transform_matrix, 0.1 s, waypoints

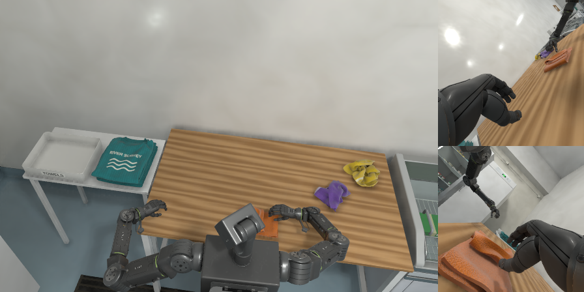R 502 -192 66, 3 74 -67, 3 67 74, 34, tips 13 16 105, 18 63 105, 3 63 105, -11 63 102, -23 64 92. L 435 365 126, 39 -42 -82, -55 60 -58, 24, tips 12 -21 104, 18 -58 105, 3 -58 105, -11 -58 102, -23 -60 92. Base. Camera -552 45 1651, 69 4 -72, 9 -100 3
right matrix: -0.999 0.027 0.032 0.502 0.042 0.670 0.741 -0.192 -0.002 0.742 -0.671 0.066; gripper: 0.034; thumb: 0.013 0.016 0.105; index: 0.018 0.063 0.105; middle: 0.003 0.063 0.105; ring: -0.011 0.063 0.102; little: -0.023 0.064 0.092
left matrix: -0.734 -0.555 0.392 0.435 -0.680 0.599 -0.424 0.365 0.000 -0.578 -0.816 0.126; gripper: 0.024; thumb: 0.012 -0.021 0.104; index: 0.018 -0.058 0.105; middle: 0.003 -0.058 0.105; ring: -0.011 -0.058 0.102; little: -0.023 -0.060 0.092
base: 0.000 0.000 0.000

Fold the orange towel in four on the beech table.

right matrix: -0.999 0.026 0.031 0.501 0.041 0.670 0.741 -0.206 -0.001 0.742 -0.671 0.071; gripper: 0.035; thumb: 0.013 0.015 0.105; index: 0.017 0.063 0.105
left matrix: -0.734 -0.555 0.392 0.434 -0.680 0.599 -0.424 0.365 0.000 -0.577 -0.817 0.126; thumb: 0.013 -0.021 0.104; little: -0.024 -0.059 0.092
base: 0.000 -0.001 0.000
